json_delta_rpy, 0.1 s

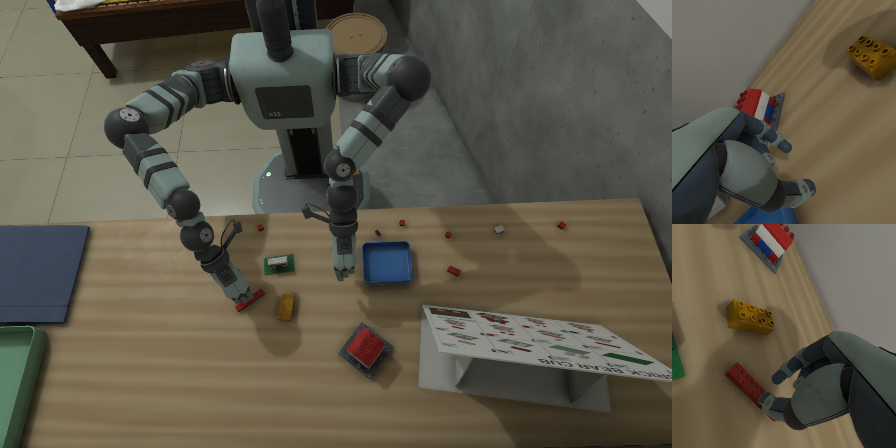R 623 -101 48, 3 3 -100, 83 56 4, 5, tips 13 27 103, 14 51 104, 5 37 62, -9 34 55. L 577 134 62, 7 -2 -100, -100 -5 -7, 21, tips 12 -16 104, 13 -63 105, 6 -36 62, -8 -34 55. Base. Camera 911 158 1037, -42 -3 -91, 2 100 -4

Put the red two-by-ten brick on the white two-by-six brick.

{"right": {"position": {"x": 0.6, "y": 0.8, "z": -0.4}, "rotation": {"roll": 0.0, "pitch": 0.0, "yaw": 0.2}, "grip": 0.20}, "left": {"position": {"x": 0.7, "y": 14.9, "z": 0.0}, "rotation": {"roll": 0.3, "pitch": 0.2, "yaw": -0.4}}}
